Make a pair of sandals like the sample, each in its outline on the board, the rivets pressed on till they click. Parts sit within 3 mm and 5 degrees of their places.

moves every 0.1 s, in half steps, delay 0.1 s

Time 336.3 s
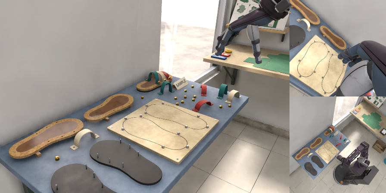C526 R558543398500600500423500564080t513490603i518589604m503590605r489590602l476588586e621481432

hold
B501503501
B504511504
B507521508
R491502494 B510532513
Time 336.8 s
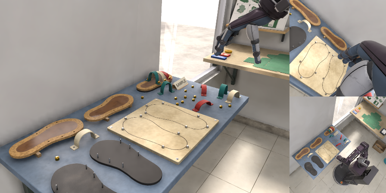C526 R555543396499600500422500563080t513490603i518589604m503590605r489590602l476588586e616481429

B513542516
B516550519
B518556521
B518560523
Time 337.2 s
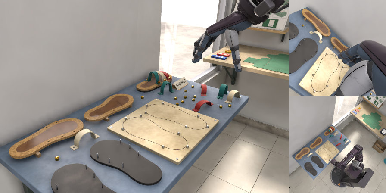C526 R535543378500600500419500558080t513490603i518589604m503590605r489590602l476588586e595481415

B519562524
B519563525
B519562524
B518559523
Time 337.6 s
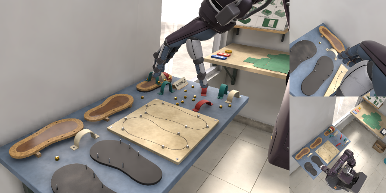C526 R511543355500600500415500552080t513490603i518589604m503590605r489590602l476588586e569481397

B517554521
B515546518
B512539515
B509530511
